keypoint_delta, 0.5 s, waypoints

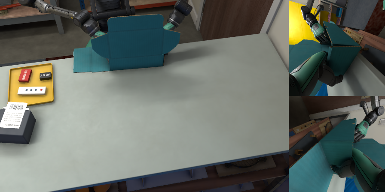R -142 1063 939, 11 72 -68, 99 1 17, 0, tips 13 38 124, 20 53 126, 4 51 125, -13 48 122, -28 49 110. L 84 1047 967, 6 77 -64, 100 1 10, 36, tips 15 -22 124, 21 -76 126, 4 -71 125, -13 -71 122, -27 -74 109. Base. Camera 1885, 1 82 57, 100 -1 0

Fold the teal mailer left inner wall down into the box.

R500501499500501500500501500t501513496i500491497m500497498r501496498l500500500 L502498489489517522504517524t500493500i500501500m500502500r500509500l500508500 B499500500
